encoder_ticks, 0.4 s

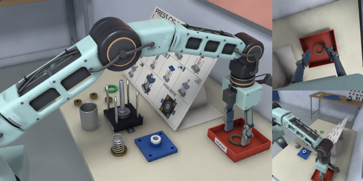R joints -10 56 0 52 1 66 -3, 709 123 837, 10 3 -100, 23 -97 0, 62. Torso joints 245. Base. Camera 256 -566 1474, 17 83 -54, 98 -21 -1
1933,2689,2048,2637,2054,2801,2009,62,245,0,0,2048

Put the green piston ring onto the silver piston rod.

1928,2628,2047,2602,2052,2901,2015,62,246,0,0,2048
